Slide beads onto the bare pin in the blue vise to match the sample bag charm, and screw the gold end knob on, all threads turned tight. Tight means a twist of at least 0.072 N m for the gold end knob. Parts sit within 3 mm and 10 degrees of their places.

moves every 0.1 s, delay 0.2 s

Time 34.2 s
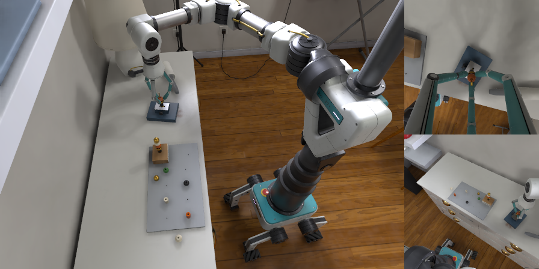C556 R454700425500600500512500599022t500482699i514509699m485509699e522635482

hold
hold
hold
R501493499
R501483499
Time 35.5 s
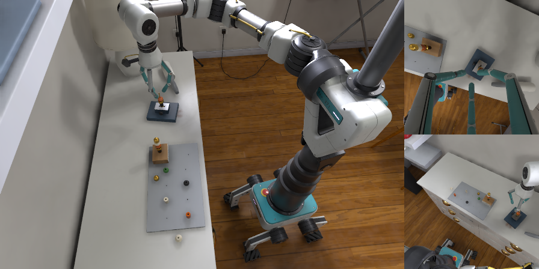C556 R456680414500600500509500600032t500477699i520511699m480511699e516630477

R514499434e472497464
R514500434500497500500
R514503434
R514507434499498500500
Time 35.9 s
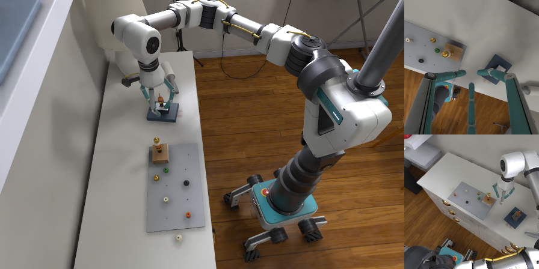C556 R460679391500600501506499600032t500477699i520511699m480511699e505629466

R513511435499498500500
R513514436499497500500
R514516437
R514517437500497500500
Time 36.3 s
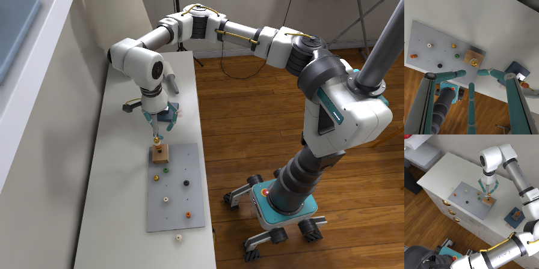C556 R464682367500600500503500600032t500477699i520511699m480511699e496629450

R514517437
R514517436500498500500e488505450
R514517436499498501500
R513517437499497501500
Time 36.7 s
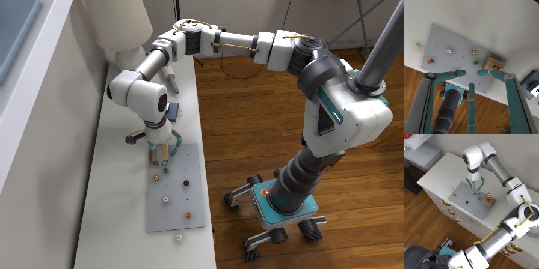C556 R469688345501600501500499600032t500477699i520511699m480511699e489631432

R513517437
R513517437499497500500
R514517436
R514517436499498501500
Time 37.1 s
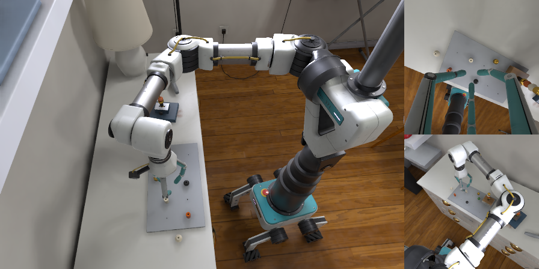C556 R472695323500600500497500600032t500477699i520511699m480511699e486633412

R513519438500498501500
R513522441
R511524452
R507525469
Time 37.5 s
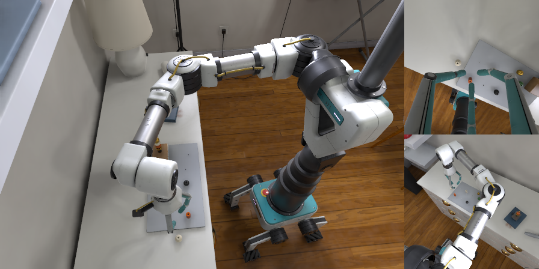C556 R477701300501600501494499600032t500477699i520511699m480511699e487635391

R504519485
R502511495
hold
hold
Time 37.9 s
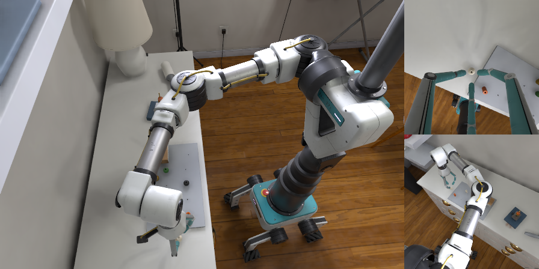C556 R479710290500600501494499600032t500477699i520511699m480511699e491639378

hold
hold
R501507499t500501500i497499500m503498500
R501515499t500506499i492496498m508495498
R501522499t500500501i500501500m499500500
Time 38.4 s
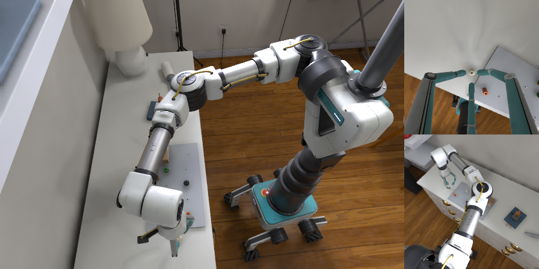C556 R479710290500600500494500600032t500477699i520511699m480511699e491640378

R502523500t500498501i503502501
R502520500
R501514500
R501508500m500501500
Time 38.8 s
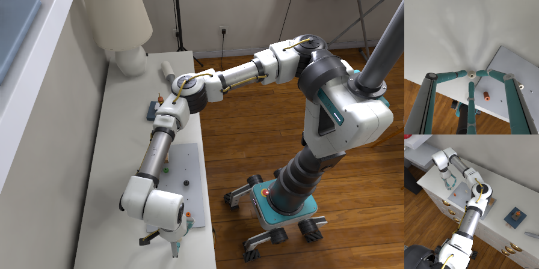C556 R479717290500600500494500600029t500478700i518511699m482510699e491643378

R501503499
hold
hold
hold
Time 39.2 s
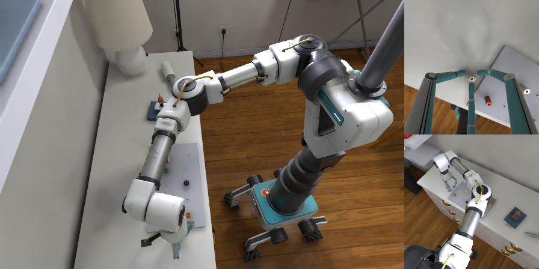C556 R479721290500600500494500600032t500478700i519511700m481511699e491645378

Rt500503500i498498500m502499500
Rt500506500i496497500m504498500
Ri496497500m504498500
Rt500506500i496498500m504498500
Rt500506500i495498500m504498500
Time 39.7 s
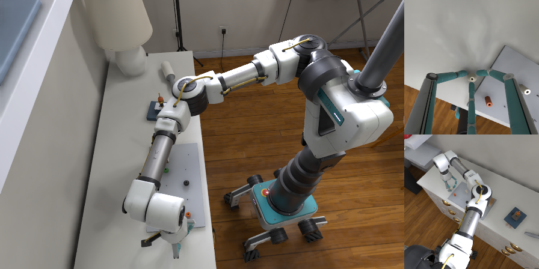C556 R479721290500600500494500600026t500481700i517510700m483510699e491645378

Rt500501500i499500500m500499500
Rt500504498i494496497m506496498
Rt500508496i488492495m511493495
R501498500t500512495i486491494m515492494
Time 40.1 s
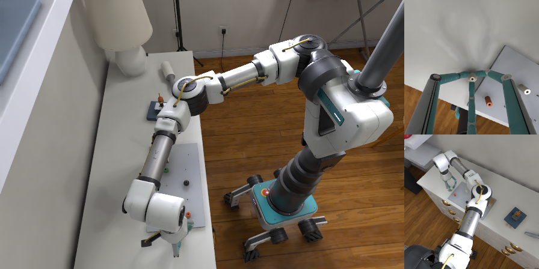C556 R479721290500600500494500600020t500485700i515509700m485509700e491645378

R501493500t500511496m514493495
R501486500t500510497i486491495
R500474503
R499464510
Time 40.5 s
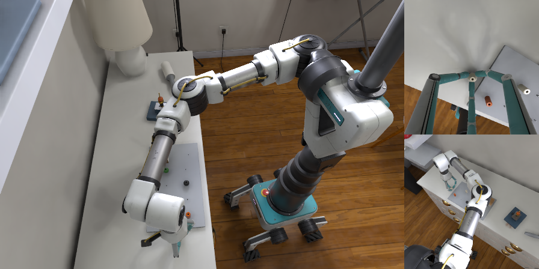C556 R479720290500600500494500600018t500487699i514508699m486509699e491645378

R496461525
R494464541
R491471553
R490475558
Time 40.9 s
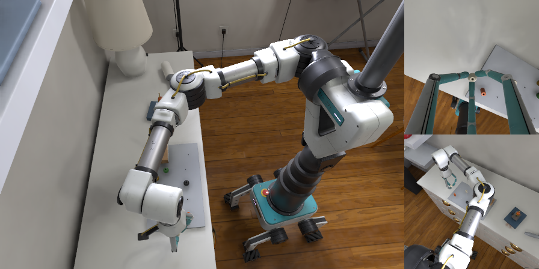C556 R478710293500600500494500600018t500487699i514508699m486509699e489640382

R490478559
R490478559
R490479560
R490479559
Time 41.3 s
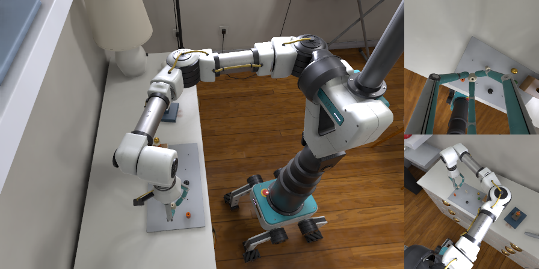C556 R474701313499600499494501600018t500487699i514508699m486509699e486636401

R490479559
R490479559t500509497i485492494
R490479559
R490479560
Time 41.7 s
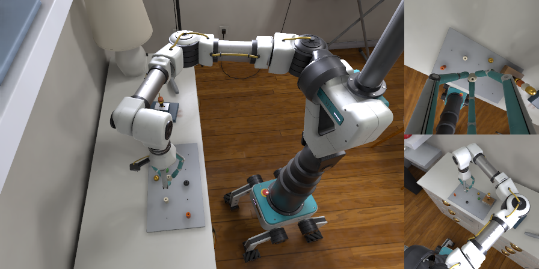C556 R470694334500600500494500600018t500487699i514508699m486509699e487633421

R490478559
R490479559
R490480560
R490481560
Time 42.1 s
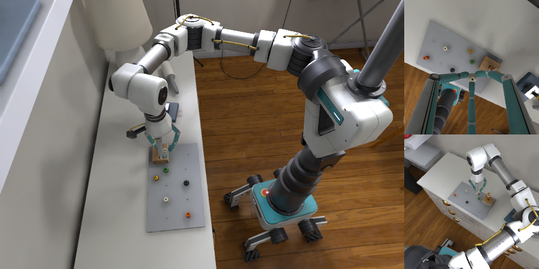C556 R467686356500600499494501600018t500487699i514508699m486508699e491630440

R490484561
R490489561
R490494562
R489497562
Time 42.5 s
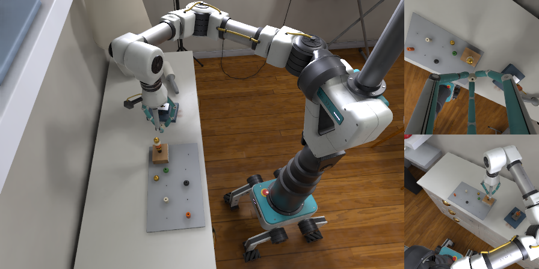C556 R463680377500600500494500600018t500487699i514508699m486508699e499629456

R489499562
R489499562m514494495
R490499561e529498531
R491498558e527498527
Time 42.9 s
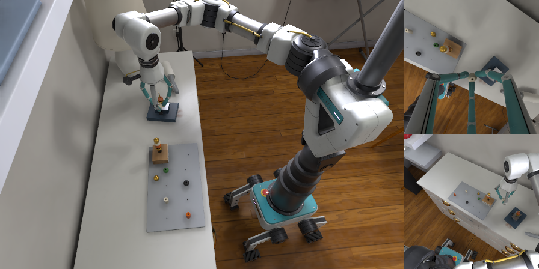C556 R459679400500600500494500600018t500487699i514508699m486508699e509629469

R493498547
R495499534
R497499519
hold
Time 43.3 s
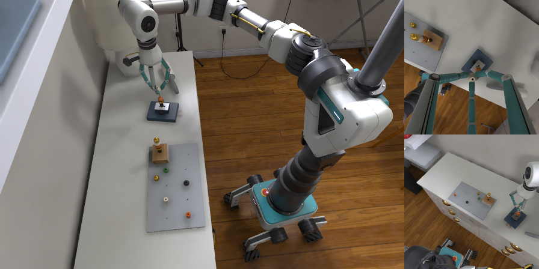C556 R455679420500600500494500600018t500487699i514508699m487509699e518629479

hold
hold
hold
hold
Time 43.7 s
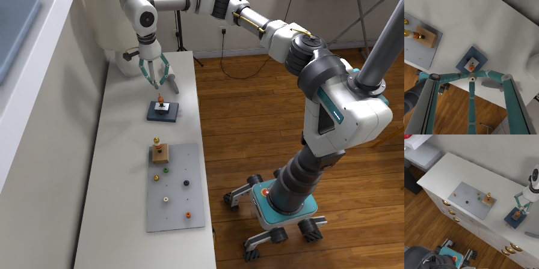C556 R454679425500600500494500600018t500487699i514508699m487509699e520629481

hold
R501508498
R502517498
R502522498
R502520499
R501516499
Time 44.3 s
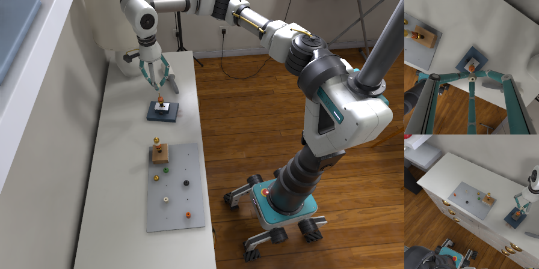C556 R454682425500600500494500600018t500487699i514508699m487509699e520630481

R501513499
R501513499
R502515499
R502516499
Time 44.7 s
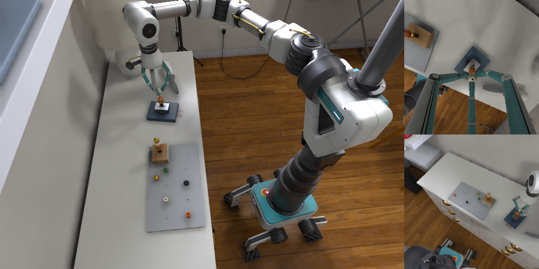C556 R454688425500600500494500600018t500487699i514508699m487509699e521632482

R501513499t500508498
R501507499
hold
hold
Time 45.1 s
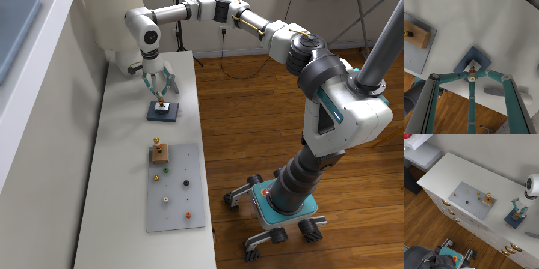C556 R454694425500600500494500600018t500487699i514508699m487509699e521633482

Rt500507498i488494496m510495497
Rt500502499i496498499m503498499
Rt500499500i501500500m499500500
Rt500499500i501501500m499501500
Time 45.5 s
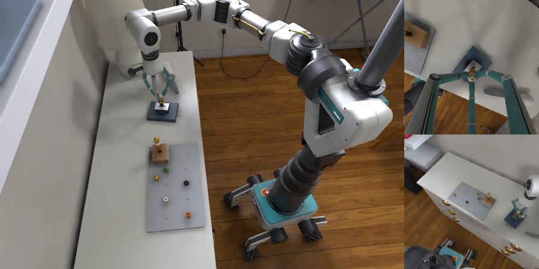C556 R454695425500600500494500600018t500486699i514508699m486509699e521634482

Rt500498500i501501500m499501500
Rt500498500i502501500m498501500
Rt500494500i504502500m496502500
Ri503502500m496502500
Rt500496500m498501500
hold
